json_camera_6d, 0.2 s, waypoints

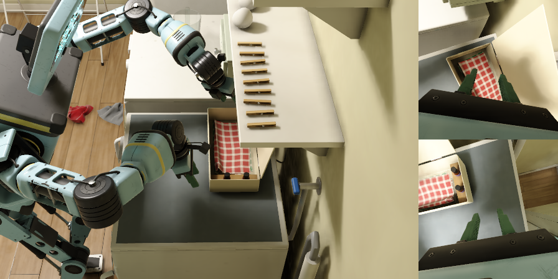R -44 114 1531, 33 64 69, 2 73 -68, 39. L 73 -138 1745, 39 44 81, 81 25 -53, 49. Base. Camera 1359, 2 -69 -73
{"right": {"position": [-0.044, 0.114, 1.531], "rotation": [0.943, -0.242, -0.230, 0.020, 0.728, -0.685], "gripper": 0.039}, "left": {"position": [0.073, -0.138, 1.745], "rotation": [0.437, -0.861, 0.259, 0.810, 0.251, -0.529], "gripper": 0.049}, "base": [0.000, 0.000, 0.000]}

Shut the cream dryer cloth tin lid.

{"right": {"position": [-0.079, 0.132, 1.500], "rotation": [0.946, -0.234, -0.225, 0.017, 0.728, -0.685], "gripper": 0.041}, "left": {"position": [0.087, -0.137, 1.720], "rotation": [0.516, -0.854, 0.071, 0.675, 0.354, -0.647], "gripper": 0.052}, "base": [0.000, 0.000, 0.000]}
